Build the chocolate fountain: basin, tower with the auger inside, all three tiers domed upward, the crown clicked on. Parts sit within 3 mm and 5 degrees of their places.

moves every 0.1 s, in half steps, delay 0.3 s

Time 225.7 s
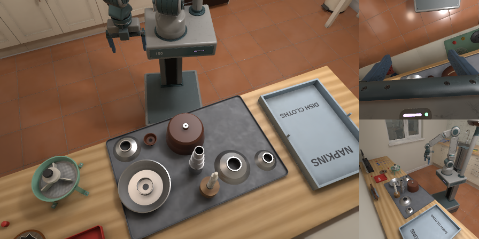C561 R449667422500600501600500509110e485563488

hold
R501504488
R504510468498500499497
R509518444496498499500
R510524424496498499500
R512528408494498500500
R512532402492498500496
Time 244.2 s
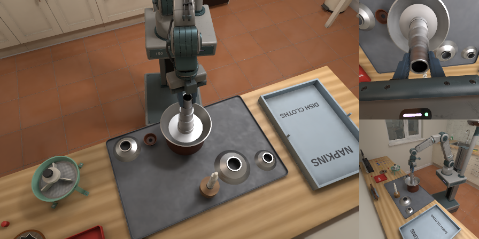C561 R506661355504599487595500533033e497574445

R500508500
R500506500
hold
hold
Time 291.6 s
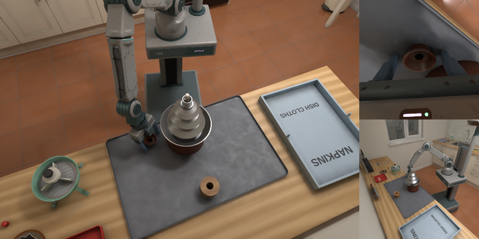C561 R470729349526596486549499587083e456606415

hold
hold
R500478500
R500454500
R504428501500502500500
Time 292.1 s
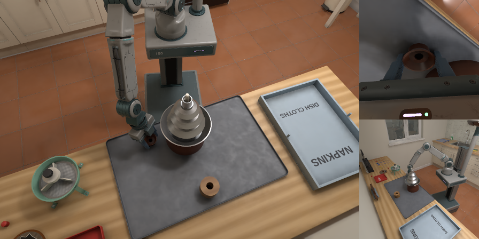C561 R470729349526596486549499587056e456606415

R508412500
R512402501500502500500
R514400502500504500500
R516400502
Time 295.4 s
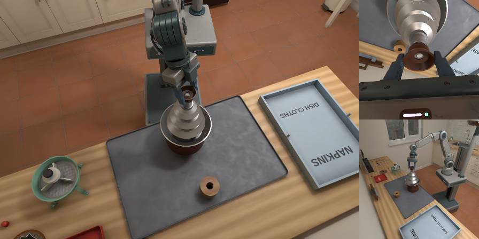C561 R507651354523596483560500580056e483572449

R500508500
R500508500
R500510500
R500510500
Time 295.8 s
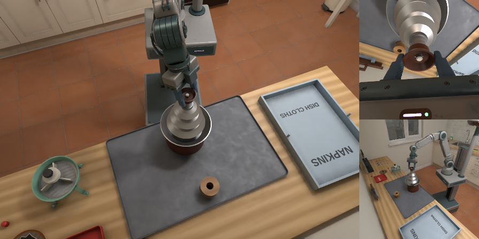C561 R507654354523596483560500580056e483572448

R500508500
R499506502
R499504502
R500502500
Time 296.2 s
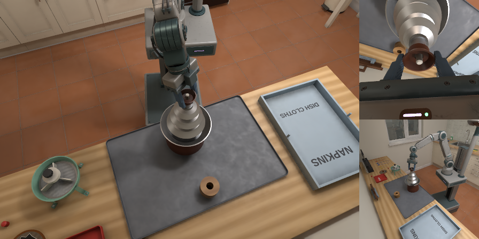C561 R507656354523596483560500580056e483572448

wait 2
R500504500
R500508500
R500512500
R500518500
R501522498
R501526498
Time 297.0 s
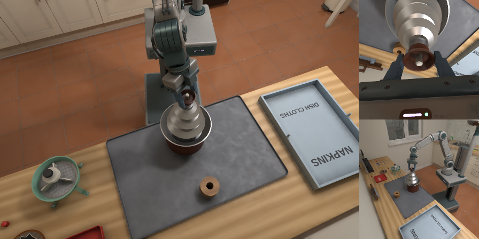C561 R507656355523596483560500580056e483572448

R501528498
hold
hold
R500530500
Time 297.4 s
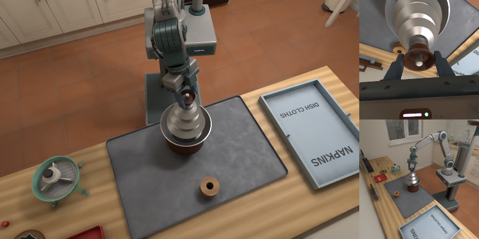C561 R507656354524595482560500580056e483572448

R502534501
R502538501
R502540501
R502538499
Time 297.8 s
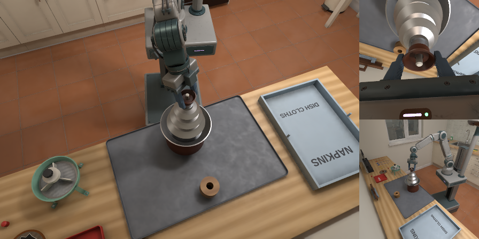C561 R507656354523595481560501580056e483572448

hold
hold
R500524500
R500514500
R499506502
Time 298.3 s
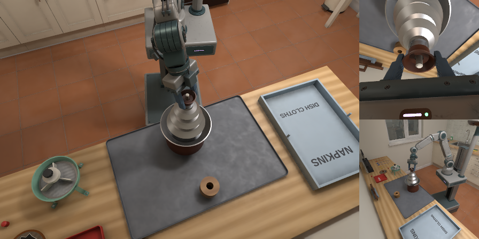C561 R507657354524595481560501580056e483572447

R499500502
R499498502
R500496500
hold
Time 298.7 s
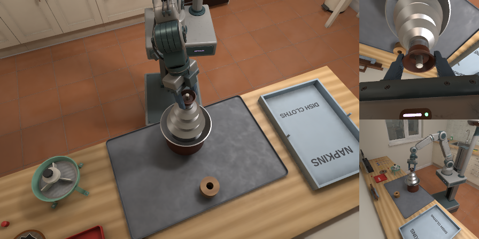C561 R507657354523596482560501580056e483572448

hold
hold
R499496502500500500526
R499494502500500500527
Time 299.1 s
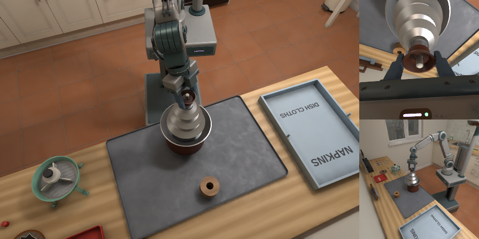C561 R507657354523596483560500580056e483572447

R498480501
R496466501500500500505
R493452504
R485448510500500500509
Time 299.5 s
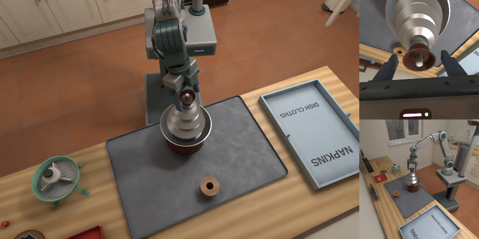C561 R507656354523596482560500580083e483572448

R469454523
R451460535501500498507
R443464545
R440470546502500501504
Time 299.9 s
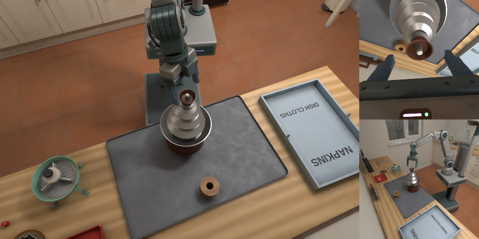C561 R504646356523596482560501580097e483570451

R451476537
R462484527
R474488520
R482492512
